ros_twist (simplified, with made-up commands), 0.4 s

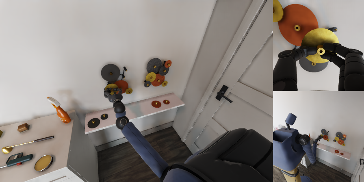R 871 -224 336, 99 -14 -5, 14 99 1, 12, tips 0 -15 157, 15 22 160, -15 16 159. Base. Head -30 38. Camera 130 -47 886, 69 -39 -61, -50 -87 0

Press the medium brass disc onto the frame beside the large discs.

twist: {linear: {x: 0.082, y: 0.022, z: 0.013}, angular: {x: -0.01, y: -0.08, z: 0.04}}
gripper: {position: 0.000}
thumb: {thumb_x: 0.000, thumb_y: 0.000, thumb_z: 0.000}
index: {index_x: 0.000, index_y: 0.000, index_z: 0.000}
middle: {middle_x: 0.000, middle_y: 0.000, middle_z: 0.000}
cmd_vel: {linear: {x: 0.000, y: 0.000}, angular: {z: 0.000}}
head: {pan: 0.00, tilt: 0.00}
